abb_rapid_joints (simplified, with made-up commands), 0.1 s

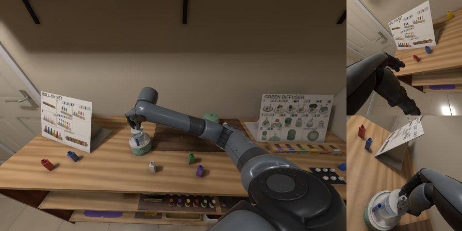R joints 46 42 -40 107 48 -76 29, 617 -74 177, -1 0 -100, 87 49 -1, 9, tips 17 34 124, 25 59 125, 6 58 124, -14 43 56. L joints -6 57 37 135 67 -99 20, 426 428 292, -1 1 -100, -100 0 1, 96, tips 17 13 122, 29 -106 123, 6 -107 125, -18 -107 121. Torso joints 704. Base. Head -27 38. Camera 126 -40 611, 70 -36 -62, -46 -89 0
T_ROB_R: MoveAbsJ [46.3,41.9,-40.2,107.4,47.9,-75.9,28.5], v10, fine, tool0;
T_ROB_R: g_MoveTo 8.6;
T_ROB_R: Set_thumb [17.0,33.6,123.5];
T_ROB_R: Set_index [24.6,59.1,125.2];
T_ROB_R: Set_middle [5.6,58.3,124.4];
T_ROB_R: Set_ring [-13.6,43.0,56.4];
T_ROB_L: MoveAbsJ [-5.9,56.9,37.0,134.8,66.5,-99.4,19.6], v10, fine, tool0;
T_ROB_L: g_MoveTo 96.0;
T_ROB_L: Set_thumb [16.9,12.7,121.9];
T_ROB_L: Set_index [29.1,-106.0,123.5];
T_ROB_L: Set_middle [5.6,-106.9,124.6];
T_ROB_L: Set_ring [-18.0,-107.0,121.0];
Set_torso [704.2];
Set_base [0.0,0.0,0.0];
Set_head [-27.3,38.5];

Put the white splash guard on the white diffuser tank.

T_ROB_R: MoveAbsJ [48.6,40.8,-41.1,104.5,50.2,-78.6,27.8], v150, fine, tool0;
T_ROB_R: g_MoveTo 0.0;
T_ROB_R: Set_thumb [19.2,47.4,119.4];
T_ROB_R: Set_index [23.6,50.0,122.2];
T_ROB_R: Set_middle [5.6,52.8,122.2];
T_ROB_R: Set_ring [-13.5,43.1,56.5];
T_ROB_L: MoveAbsJ [-5.9,56.9,37.0,134.7,66.5,-99.4,19.6], v10, fine, tool0;
